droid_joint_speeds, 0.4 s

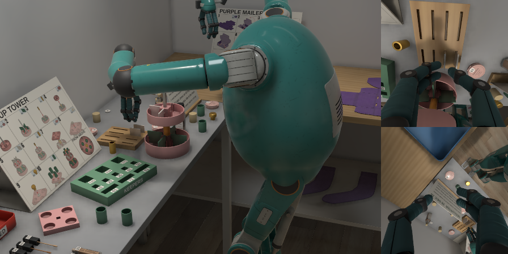R joints 97 100 -60 123 116 -100 -87, 338 -330 307, -1 0 -100, -72 69 1, 46, tips 0 -32 145, 12 31 147, -12 31 147. L joints 88 38 -69 87 -94 91 -24, 485 67 95, -7 0 -100, 0 -100 0, 12, tips 0 15 145, 12 -14 147, -12 -14 146. Torso joints 468. Base. Camera -414 1702 914, 35 -84 -42, -93 -37 -4

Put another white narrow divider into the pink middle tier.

[0.00, 0.00, 0.00, 0.00, 0.00, 0.00, 0.00, 0.63, 0.000, 0.000, 0.000, 0.000, 0.000, 0.000, 0.000, 0.000, 0.000, -0.06, -0.03, -0.04, -0.02, -0.06, -0.06, -0.01, 0.90, 0.000, 0.000, 0.000, 0.000, 0.000, 0.000, 0.000, 0.000, 0.000, 0.000, 0.000, 0.000, 0.000]
